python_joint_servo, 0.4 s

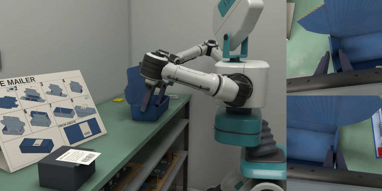R joints 129 46 -123 115 -84 66 60, 485 -205 894, 32 3 -95, 7 -100 -1, 9. L joints 109 27 -92 109 -90 89 84, 466 72 929, 33 1 -94, 3 -100 0, 34. Torso joints 241. Base. Camera 20 1237 1249, 35 -91 -20, -93 -36 -1
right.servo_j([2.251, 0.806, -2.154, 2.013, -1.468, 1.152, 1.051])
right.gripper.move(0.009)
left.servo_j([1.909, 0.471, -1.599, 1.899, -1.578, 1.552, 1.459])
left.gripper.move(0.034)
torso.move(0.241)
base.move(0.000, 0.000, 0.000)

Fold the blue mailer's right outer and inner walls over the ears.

right.servo_j([2.251, 0.799, -2.155, 2.011, -1.471, 1.156, 1.058])
right.gripper.move(0.004)
left.servo_j([1.949, 0.466, -1.563, 1.870, -1.526, 1.597, 1.435])
